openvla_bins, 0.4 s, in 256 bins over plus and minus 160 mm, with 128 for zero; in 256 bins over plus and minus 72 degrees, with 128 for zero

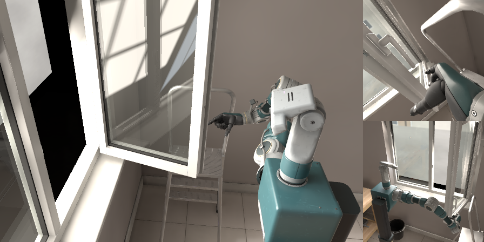R 170 35 1559, -69 62 -37, -69 -43 57, 70, tips 15 -12 123, 15 103 125, 6 44 74, -10 40 66, -22 39 60. Camera 2041, 4 -84 -55

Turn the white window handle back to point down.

171 133 119 128 135 129 186 128 128 128 128 128 128 128 128 128 128 128 128 128 128 128
